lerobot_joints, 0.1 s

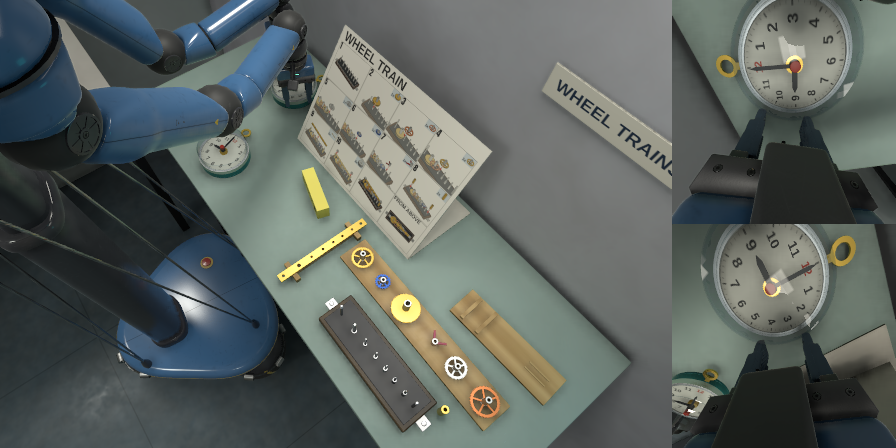R joints -39 40 48 0 -88 -35, 529 150 49, 0 0 -100, 96 -28 0, 50. L joints 9 23 78 0 -100 -115, 568 292 51, 1 0 -100, -96 28 0, 50. Torso joints 758. Base. Camera 209 -672 955, 22 42 -88, 88 -48 -1
{"right_j1.pos": -39.2, "right_j2.pos": 40.3, "right_j3.pos": 47.9, "right_j4.pos": 0.0, "right_j5.pos": -88.4, "right_j6.pos": -34.8, "right_grip.pos": 53, "left_j1.pos": 8.9, "left_j2.pos": 22.6, "left_j3.pos": 78.2, "left_j4.pos": -0.1, "left_j5.pos": -100.4, "left_j6.pos": -114.9, "left_grip.pos": 53, "t1.pos": 758.0, "forward.pos": 0.0, "left.pos": 0.0, "turn_left.pos": 0.0}

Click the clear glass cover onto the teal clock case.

{"right_j1.pos": -38.8, "right_j2.pos": 39.2, "right_j3.pos": 51.0, "right_j4.pos": 0.0, "right_j5.pos": -90.3, "right_j6.pos": -35.0, "right_grip.pos": 53, "left_j1.pos": 9.8, "left_j2.pos": 23.3, "left_j3.pos": 78.1, "left_j4.pos": 0.0, "left_j5.pos": -101.1, "left_j6.pos": -115.9, "left_grip.pos": 53, "t1.pos": 757.9, "forward.pos": 0.0, "left.pos": -0.1, "turn_left.pos": 0.0}
